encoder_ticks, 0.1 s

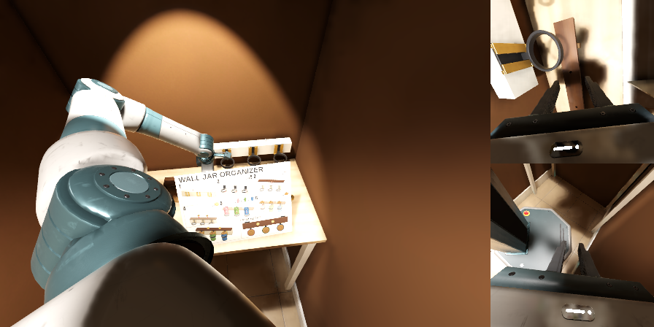R joints -25 41 -39 101 -131 28 -64, 188 -175 701, 18 56 -81, 98 -17 10, 30. L joints 49 81 -94 97 51 -45 3, 428 664 892, 18 25 -95, -56 -77 -31, 65. Torso joints 925. Base. Head 48 46. Camera 105 62 1652, 46 52 -72, 75 -66 0
1767,2512,1602,3198,554,2363,1324,30,2606,2969,981,3147,2625,1531,2082,65,925,0,0,2048,2598,2571

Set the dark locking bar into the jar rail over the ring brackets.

1768,2512,1602,3198,554,2363,1325,30,2605,2968,980,3144,2625,1533,2083,65,925,0,0,2048,2598,2571
